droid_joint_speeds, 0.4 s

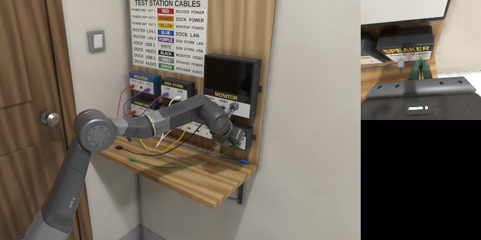R joints 22 38 42 20 57 -28, 748 -279 911, 73 1 -69, 2 -100 0, 10. Torso joints 125. Base. Camera -201 -777 1426, 72 58 -37, 63 -78 0

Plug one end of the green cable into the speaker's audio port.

[-0.02, 0.06, -0.10, -0.02, 0.03, 0.04, 1.00, 0.000, -0.001, 0.000, -0.001]
